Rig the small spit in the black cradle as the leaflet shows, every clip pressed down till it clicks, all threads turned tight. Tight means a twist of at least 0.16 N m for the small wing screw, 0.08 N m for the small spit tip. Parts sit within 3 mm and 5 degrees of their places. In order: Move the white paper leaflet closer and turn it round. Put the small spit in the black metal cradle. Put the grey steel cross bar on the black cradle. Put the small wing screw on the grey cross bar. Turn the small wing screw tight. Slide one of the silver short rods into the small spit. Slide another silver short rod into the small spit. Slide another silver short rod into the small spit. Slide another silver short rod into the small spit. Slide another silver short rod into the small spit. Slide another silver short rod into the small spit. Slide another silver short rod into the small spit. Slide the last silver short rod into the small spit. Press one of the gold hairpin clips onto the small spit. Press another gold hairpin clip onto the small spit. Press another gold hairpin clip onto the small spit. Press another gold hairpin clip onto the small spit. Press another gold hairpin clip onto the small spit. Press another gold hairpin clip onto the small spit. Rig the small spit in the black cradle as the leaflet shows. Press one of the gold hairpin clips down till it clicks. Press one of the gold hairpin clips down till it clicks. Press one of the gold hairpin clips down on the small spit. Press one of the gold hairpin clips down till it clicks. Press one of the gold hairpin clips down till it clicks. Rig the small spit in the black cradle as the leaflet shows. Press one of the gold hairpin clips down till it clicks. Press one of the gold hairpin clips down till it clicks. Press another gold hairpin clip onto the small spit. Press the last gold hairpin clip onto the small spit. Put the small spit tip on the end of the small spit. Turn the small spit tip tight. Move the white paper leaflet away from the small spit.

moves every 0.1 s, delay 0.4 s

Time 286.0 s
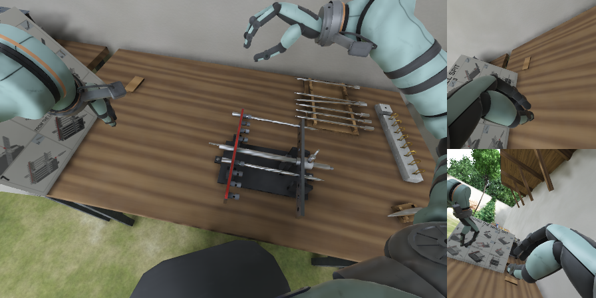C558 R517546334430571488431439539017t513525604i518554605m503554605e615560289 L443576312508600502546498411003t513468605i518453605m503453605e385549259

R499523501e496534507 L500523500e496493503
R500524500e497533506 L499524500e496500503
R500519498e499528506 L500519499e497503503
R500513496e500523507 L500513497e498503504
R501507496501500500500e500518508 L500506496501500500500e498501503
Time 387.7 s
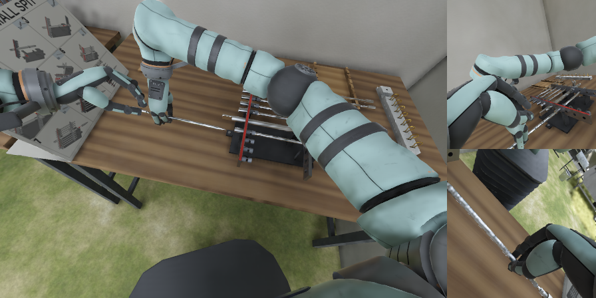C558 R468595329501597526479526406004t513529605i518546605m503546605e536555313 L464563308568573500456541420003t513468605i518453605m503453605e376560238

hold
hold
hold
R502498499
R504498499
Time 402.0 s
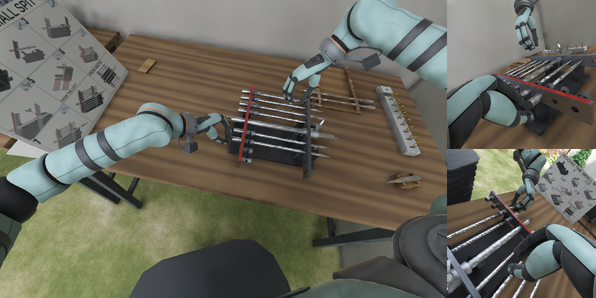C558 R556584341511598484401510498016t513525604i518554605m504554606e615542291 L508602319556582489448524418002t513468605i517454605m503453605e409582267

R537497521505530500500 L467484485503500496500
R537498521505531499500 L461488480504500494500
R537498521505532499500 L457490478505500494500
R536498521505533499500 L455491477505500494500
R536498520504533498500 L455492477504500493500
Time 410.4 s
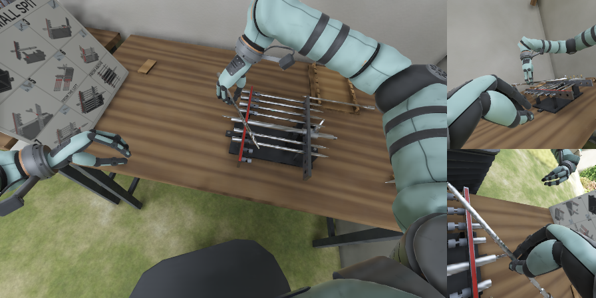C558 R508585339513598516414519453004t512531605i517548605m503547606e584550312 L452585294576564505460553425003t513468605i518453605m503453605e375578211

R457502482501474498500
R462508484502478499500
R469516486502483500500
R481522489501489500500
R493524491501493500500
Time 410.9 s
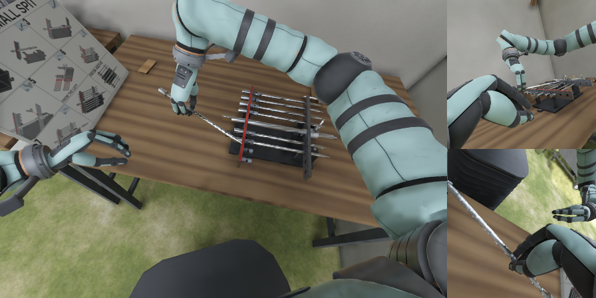C558 R481585329506597523452523416004t512531605i517548605m503547606e554550317 L452585294576564505461553425003t513468605i518453605m503453605e375578211

R504521493501496501500
R511515494500498501500
R512509495
R509504497
R505500498
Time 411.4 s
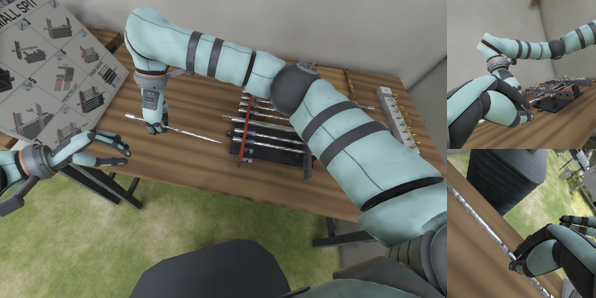C558 R466595322501596526479526406004t512531605i517548605m503547606e537555314 L452585294576564505461553425003t513468605i518453605m503453605e375578211

hold
hold
hold
hold
R502498499
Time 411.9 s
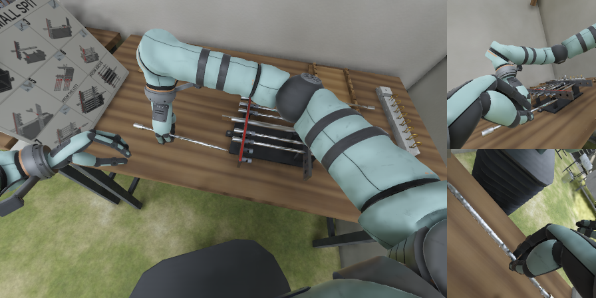C558 R470601320500596526481526405004t512531605i517548605m503547606e542559314 L452585294576564505461553425003t513468605i518453605m503453605e375578211

R503499500
R503499500
hold
hold
R506498498500498499500
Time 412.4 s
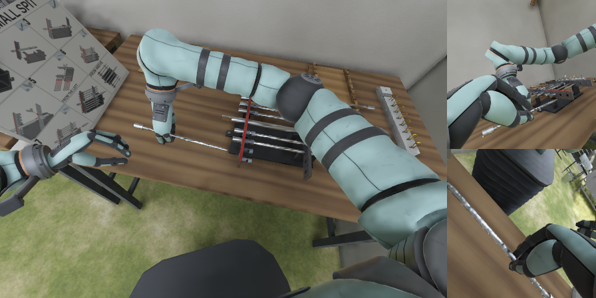C558 R470601320500596526480526405004t512531605i517548605m503547606e542559314 L452585294576564505461553425003t513468605i518453605m503453605e375578211

R510498497500497498500
R510498496500496497500
R509498496499496497500
R506498498
R503498499
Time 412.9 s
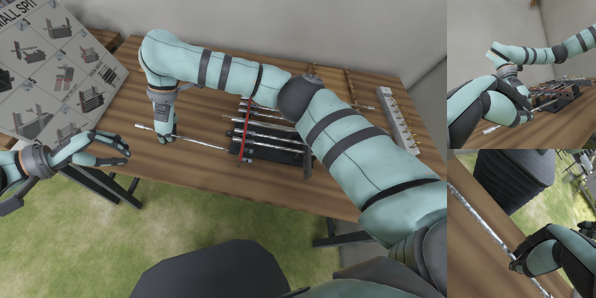C558 R472601320500597526482526405004t512531605i517548605m503547606e543559314 L452585294576564505461553425003t513468605i518453605m503453605e375578211

hold
hold
R503498498
R504498498
R506498498
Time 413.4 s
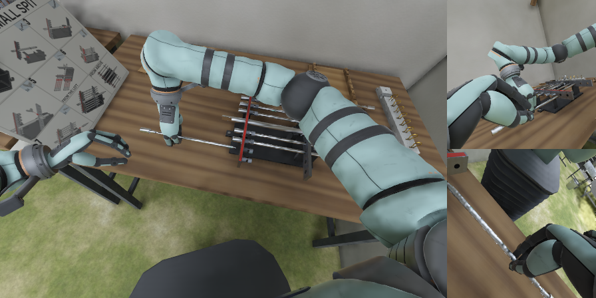C558 R475601319502597525487526404004t512531605i517548605m503547606e544558315 L452585294576564505461553425003t513468605i518453605m503453605e375578211

R508498498500499500500
R507499498
R504499498
R502498499
R502498499
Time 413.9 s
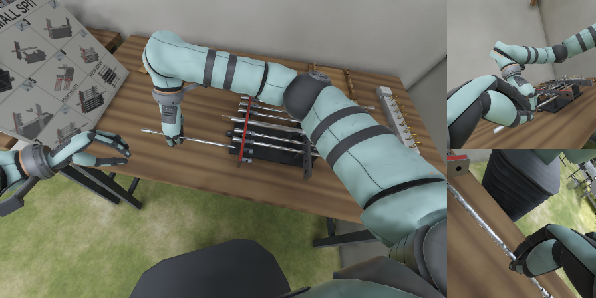C558 R476601319502597526487526404004t512531605i517548605m503547606e546558315 L452585294576564505461553425003t513468605i518453605m503453605e375578211

hold
hold
R503498499t500508498i500496499m501496499
R505498499500501500500t500509497i500495498m501496498
R508498498
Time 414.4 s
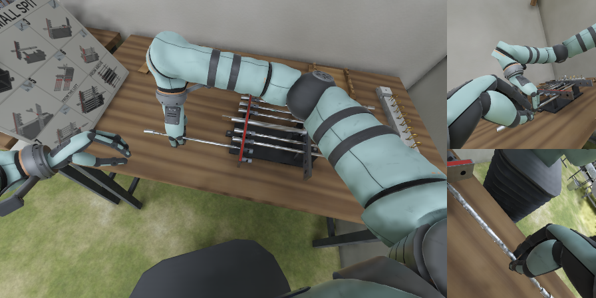C558 R478601319502597525488526404004t512531605i517548605m503547606e547559315 L452585294576564505461553425003t513468605i518453605m503453605e375578211

R513498496i500494498
R519498495
R523498495500501500500
R529498494
R534498492
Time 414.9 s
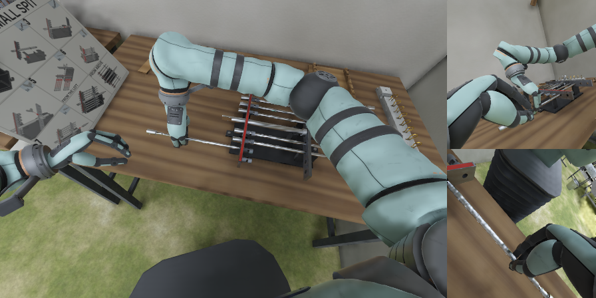C558 R480601318503597525487526404003t512531605i518548605m504547606e549559315 L452585294576564505461553425003t513468605i518453605m503453605e375578211

R537499492
R537498492
R534498493
R527499494
R518498496
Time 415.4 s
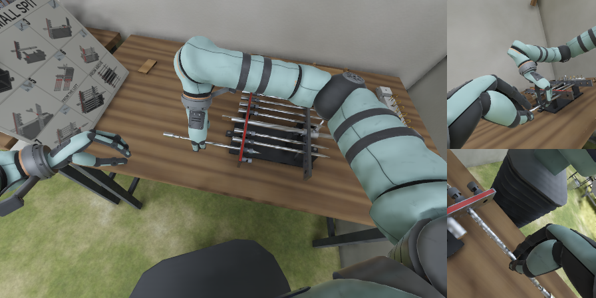C558 R494601315503597526486526404003t512531605i518547605m504547606e564559316 L452585294576564505461553425003t513468605i518453605m503453605e375578211

R510499497t501507498i499496499m500497499
Rt500502500i500499500m500499500
R501498499t500499500i500501500m500501500
Rt500499500i500501500m500501500
Rt500498500i500502500m500502500
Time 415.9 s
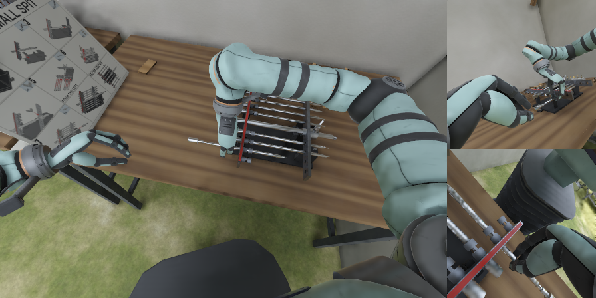C558 R509601313503597526486526404003t512531605i518547605m504547606e579558313 L452585294576564505461553425003t513468605i518453605m503453605e375578211

Rt500498500i500503500m500503500
Rt500495500i500505500m500505500
Ri500503500
Rt500497499i500502500m500503499
hold
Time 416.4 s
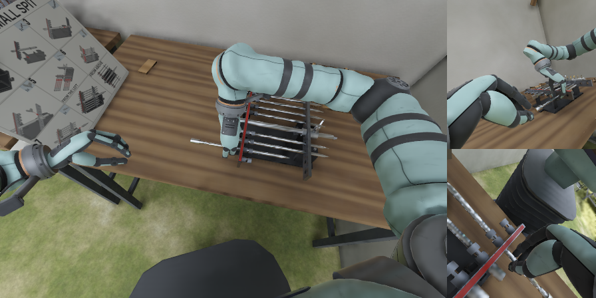C558 R510601312503597525486526404007t512529605i518549605m504549606e580558313 L452585294576564505461553425003t513468605i518453605m503453605e375578211

hold
hold
hold
hold
hold
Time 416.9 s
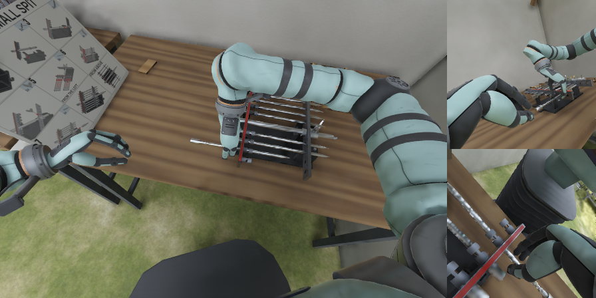C558 R510601312503597525486526404016t512525604i518553605m504554605e580558313 L452585294576564505461553425003t513468605i518453605m503453605e375578211

R501497499 L504500503500500502500
R501495498 L509502508498500503500
R501490498 L516504517496500505500
R502485498 L523507525494500508500
R505482502500503500500 L530508531492500510500
R510481508500507501500 L533509534492500511500
R518482517500513502500 L530509532493500511500
R525483525500517502500 L526508527494500510500
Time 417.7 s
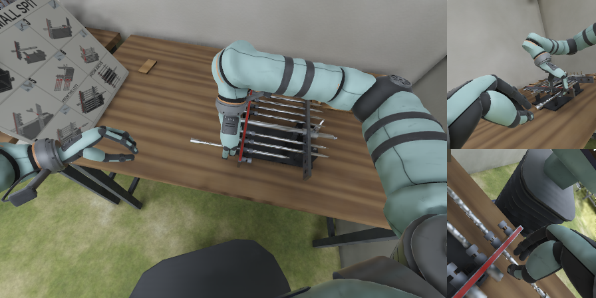C558 R510599312503597526486526404016t512525604i518553605m504554605e580557313 L456587298573568503458549423003t513468605i518453605m503453605e375576219

R529484530500520502500 L519505519495500507500
R531486533499522502500 L511502511497499504500
R531487534500523502500 L505500504499499502500
R531487534500523502500
R531486534500523502500
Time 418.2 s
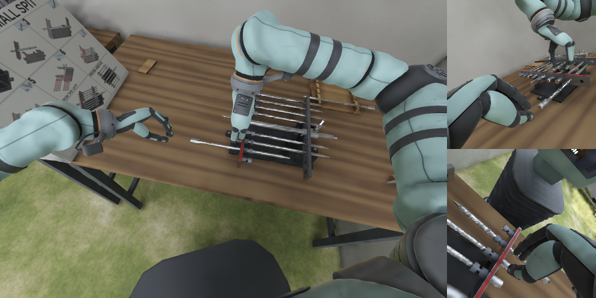C558 R517589319505597525469525408016t512525604i518553605m504554605e588549310 L471593315560580491450529418003t513468605i518453605m503453605e382569247

R531487534500522501500
R528488531500520501500
R523489525501517501500
R516492517501512501500
R509495510501507500500
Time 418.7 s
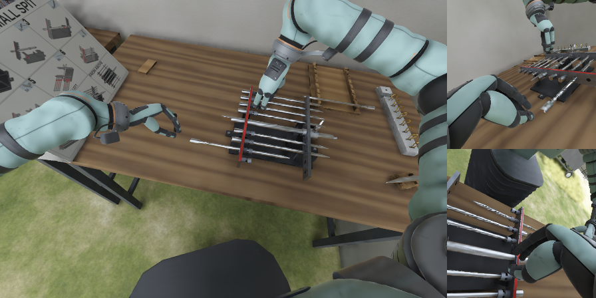C558 R535582339511598519431521431016t512525604i518553605m504554605e600544304 L473594318557582489449524417003t513468605i518453605m503453605e384568252

R504497504
R501498500500501500500
R499498498
hold
hold
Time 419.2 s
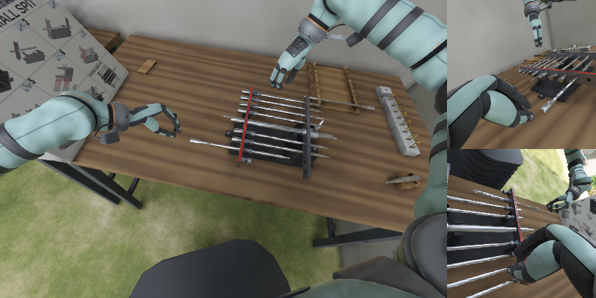C558 R546578351514598516414520452016t512525604i518553605m504554605e603542302 L473594318557582490449524417003t513468605i518453605m503453605e384568252

hold
R499499498
R498499498
hold
hold
hold
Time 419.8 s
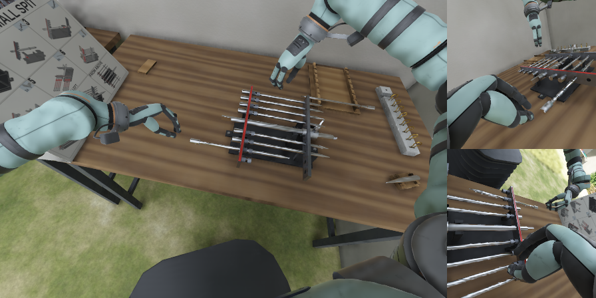C558 R546578352514598516414520453016t512525604i518553605m504554605e603542302 L473594318557582490449524417003t513468605i518453605m503453605e384568252

L500501499
L500504499
L501508498
L501511498
L503513498
L506513498
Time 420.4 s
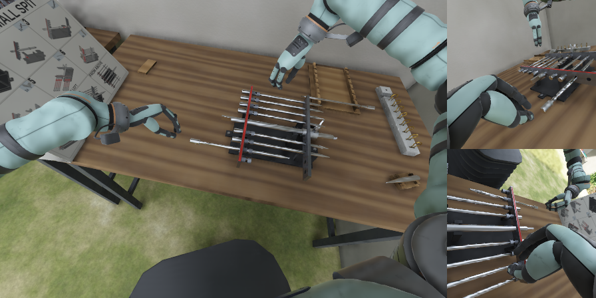C558 R546578351514598516414520453016t512525604i518553605m504554605e603542302 L473595318557582490449524417003t513468605i518453605m503453605e384569252

L508509497
L511505496
L514502496
L515500496
L515498496
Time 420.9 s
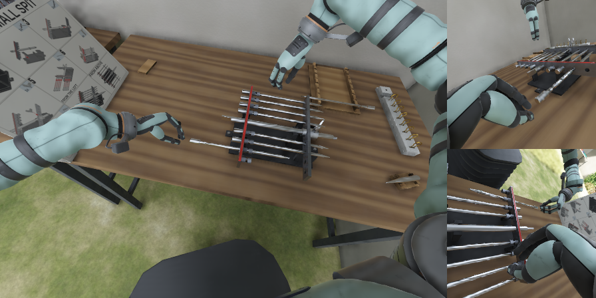C558 R546578351514598516414520453016t512525604i518553605m504554605e603542302 L475602318557582489449524417003t513468605i518453605m503453605e386573251

L515498495i500498500
L514498495
L513497496
L510497497
L507497497
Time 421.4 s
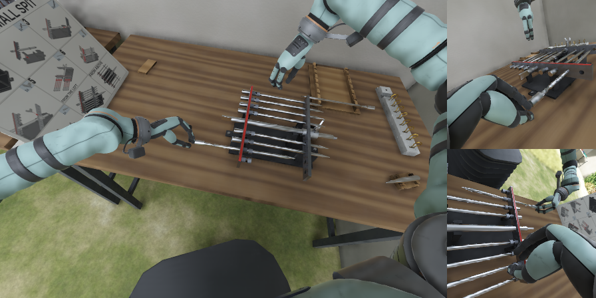C558 R546578351514598516414520453016t512525604i518553605m504554605e603542302 L483603316557582490449524417003t513468605i518454605m503453605e389575254

L504498498
Li499499501
hold
L500498498i500501500
L499498499i500501500
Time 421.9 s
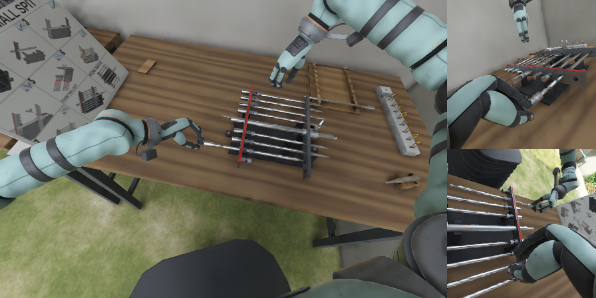C558 R546578351514598516414520453016t512525604i518553605m504554605e603542302 L489603315557582490449524417003t513468605i518453605m503453605e392577257

L498498499
hold
hold
hold
L501498499
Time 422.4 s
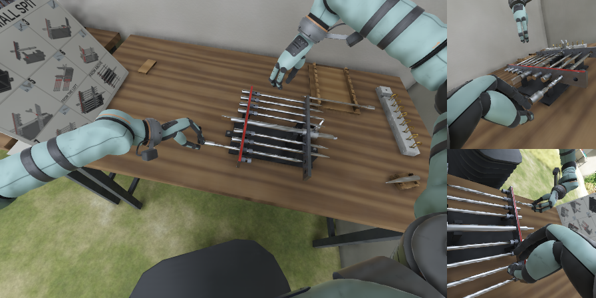C558 R546578351514598516414520453016t512525604i518553605m504554605e603542302 L489603315557582489449524417003t513468605i517453606m503453605e392577257

L503498498
L506498497
L508498497
L508498497
L506499498
L503499498
hold
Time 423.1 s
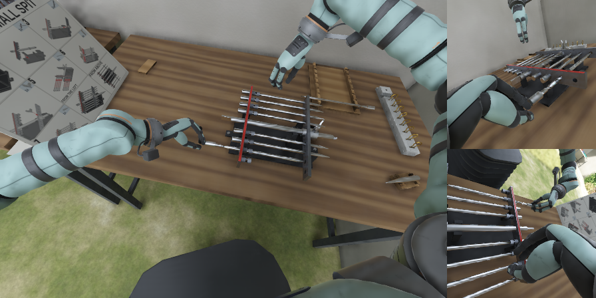C558 R546578351514598516414520453016t512525604i518553605m504554605e603542302 L490603315557582489449524417003t513468605i517453606m503453605e393577257

hold
hold
L501498499
L503498498
L507499497
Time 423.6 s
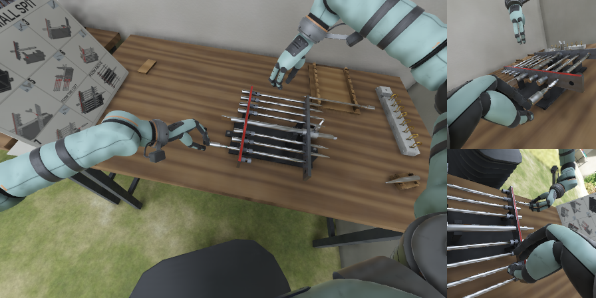C558 R546578351514598516414520453016t512525604i518553605m504554605e603542302 L493603314557582490449524417003t513468605i517453606m503453605e395578258

L510499497
L514498496
L518498495
L519498495
L518498495
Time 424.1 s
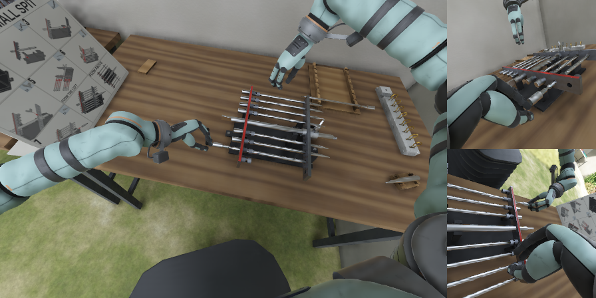C558 R546578351514598516414520453016t512525604i518553605m504554605e603542302 L495603314557582489449524417003t513468605i517453606m503453605e396579259

L514498496
L510498497
L506498497
L503499497i501500500
L502499497500501500500i501498500
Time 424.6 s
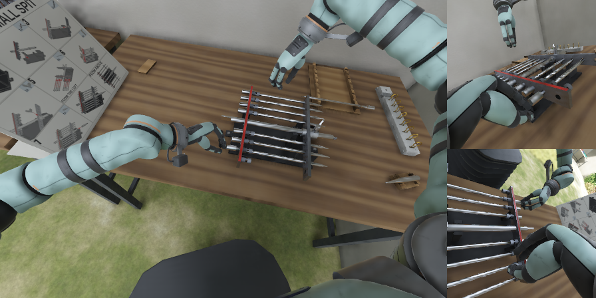C558 R546578351514598516414520453016t512525604i518553605m504554605e603542302 L504602312556582490449524417003t513468605i517453606m503453605e402582263

hold
hold
Li501497501
R500498499i500501500 L500498498i501496501
R505498500500502500500 L499497498
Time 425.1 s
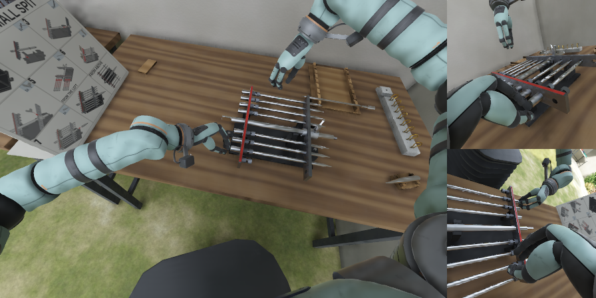C558 R546578351514598516414520453016t512525604i518553605m504554605e603542302 L507602311556582489449524417002t513468605i518455605m503453605e405583264

R511498502500506500500 L498495499i500495502
R519498504500512501500 L495491499
R526499507500519502500 L491486498
R531498509500525502500 L484483495501500498500i500501500
R533497509501530502500 L477481490502500497500i500503499
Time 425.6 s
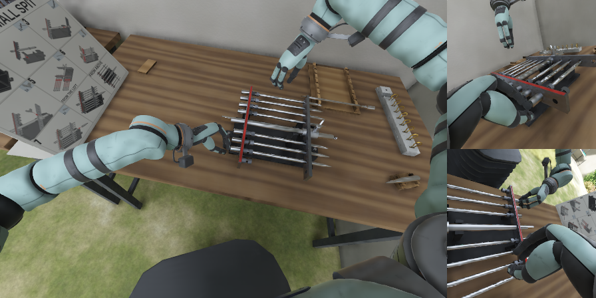C558 R548578352514598515413519455016t512525604i518554605m504554605e604542301 L507602311556582489449524418003t513468605i518454605m503453605e405582264

R533498508501532503500 L468484484503500496500
R533498508500532503500 L462487480504500495500
R533497509500533503500 L458490477505500494500
R532498509501533502500 L456492476505500493500
R532498509501533502500 L455492476505500493500
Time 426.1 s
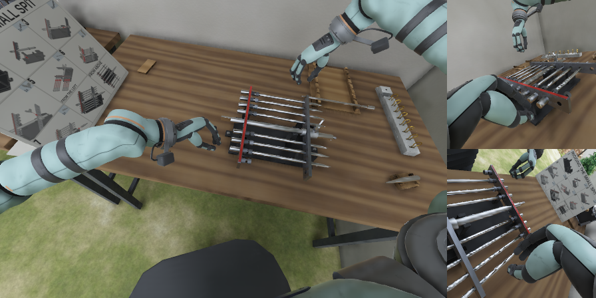C558 R563578357515598508401516498017t512525604i518554605m504554605e612540293 L498594309559581491450528418003t513468605i518452606m503453605e397578261

R533498508502533502500 L455492476505500493500e470475450
R532498508503533502500 L455492476504500493500e478483446
R531498508503533501500 L457492477504500494500
R532498508503533501500 L461493479505500494500
R531499508503532501500 L467494482504500494500
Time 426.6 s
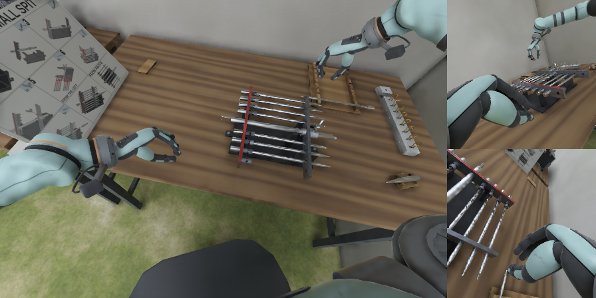C558 R582578362512599500419510558017t512525604i518554605m504554605e620535283 L474589297568573499454541421003t513468605i518453605m503453605e377571237

R531499508503532501500 L476496487503500496500
R531500508503532501500 L485497492502500498500
R528506507502528501500 L493498496
R524512506502523500500
R519521505502516500500
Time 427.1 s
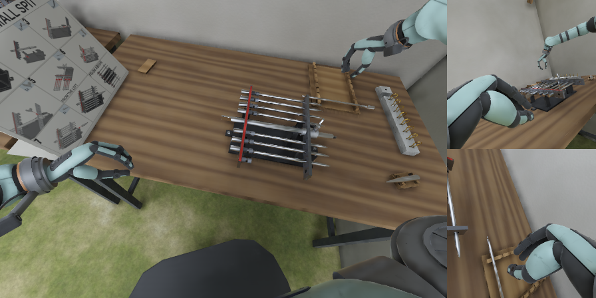C558 R600578368508600498469504595017t512525604i518554605m504554605e623530276 L454585286575566505460552425003t513468605i518453605m503453605e371570208

R514528503501509500500 L499499499
R512533502500505499500
R510535502500503499500
R508532501501502500500
R507527501501502500500
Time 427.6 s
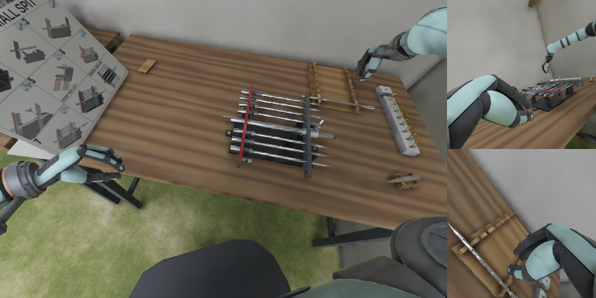C558 R613586372505600499512500599017t512525604i518554605m504554605e624531276 L451585285576565506460553425003t513468605i518453605m503453605e372572203

R505519500
R503510499500501499500
R501503499
hold
R500498499
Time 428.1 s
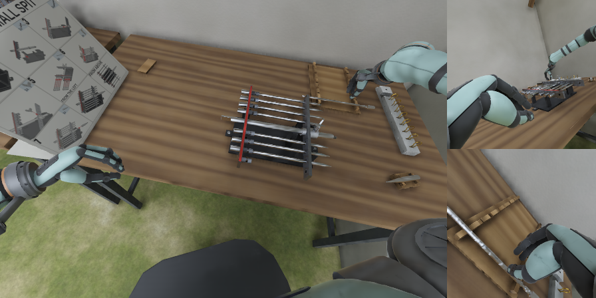C558 R618603373505600499518500598017t512525604i518554605m504554605e623539279 L451585285576565506460553425003t513468605i518453605m503453605e372572202

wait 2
R500500499
R500503500
R500507500501500501500
R500510500
R500511500e497505506
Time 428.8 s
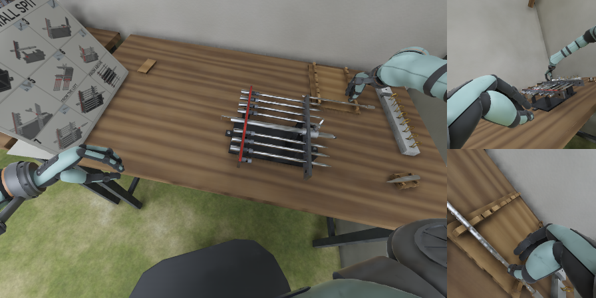C558 R619605373506600499519500598017t512525604i518554605m504554605e623540280 L451585285576565506460553425003t513468605i518453605m503453605e372572202

R500510500
R500507499
R500504499
R500501499
hold
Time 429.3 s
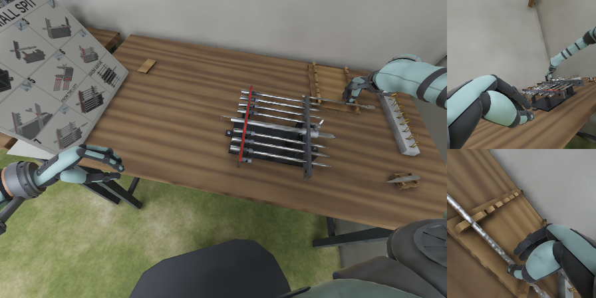C558 R619611374505600500518500598017t512525604i518554605m504554605e622543281 L451585285576565506460553425003t513468605i518453605m503453605e372572202

hold
Rt500502500i500497500m500498500
Rt500504500i500495500m500496500
Ri500495500m500496500
Rt500504500i500494500m500495500
Rt500503500i500494500m500495500
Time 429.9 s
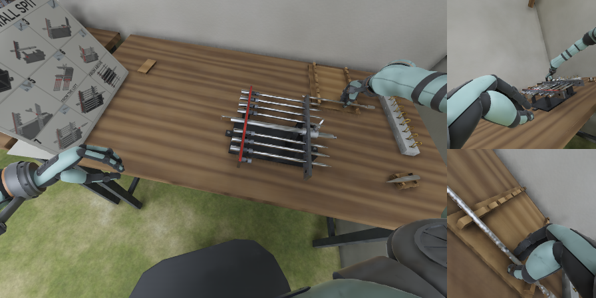C558 R620614374505600500519499598017t512525604i518554605m504554605e622544282 L451585285576565506460553425003t513468605i518453605m503453605e372572202

Rt500503500i500494500m500495500
Rt500499500i500498499m500495500
Rt500502500i500497499m500500499
Rt501507498i499495498m500500499
hold
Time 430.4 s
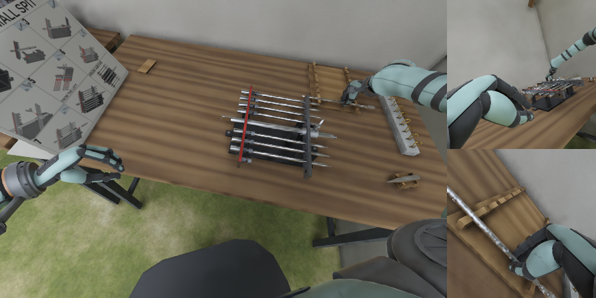C558 R620614374505600500519499598006t512529604i518547606m504548605e622544282 L451585285576565506460553425003t513468605i518453605m503453605e372572202

Rm500498499
Ri500495498
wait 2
R499495499
R499491499
R499484498t500505499
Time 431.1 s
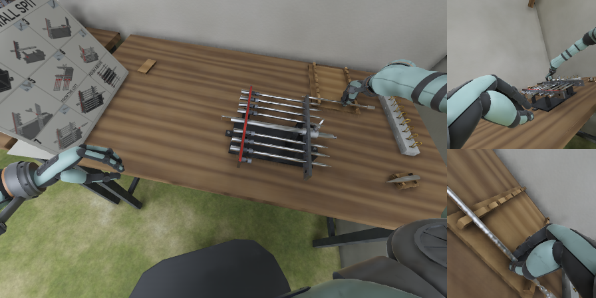C558 R620614374505600500519499598004t513530604i518546606m504547605e622544282 L451585285576565506460553425003t513468605i518453605m503453605e372572202

R497477497500499500500
R494467497499496500500i499496499m500499500
R490460496499494500500
R486457493499491500500
R480457491499487500500
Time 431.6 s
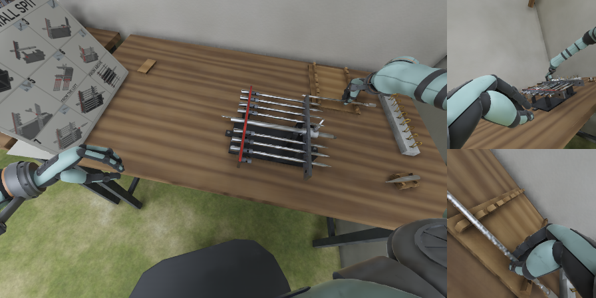C558 R619610374505600500518499598004t513529604i518546606m504547605e622542281 L451585285576565506460553425003t513468605i518453605m503453605e372572202

R471466488499483500500
R464477485499480499500
R457488483498476499500
R452495481497473499500
R450498480498472499500
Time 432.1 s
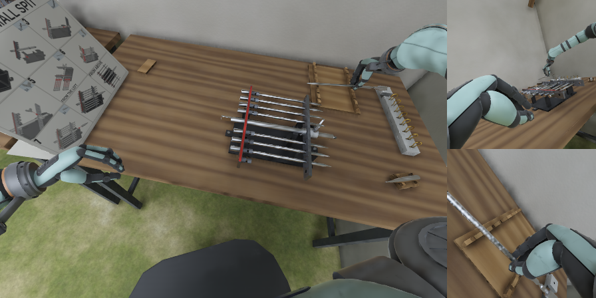C558 R613590371506600499504501600004t512529605i518546606m504547605e624533277 L451585285576565506460553425003t513468605i518453605m503453605e372572202

R449498480498471499500
R449499480497471499500
R449499480498472499500
R449499480498472499500
R450498480497472499500e489511521
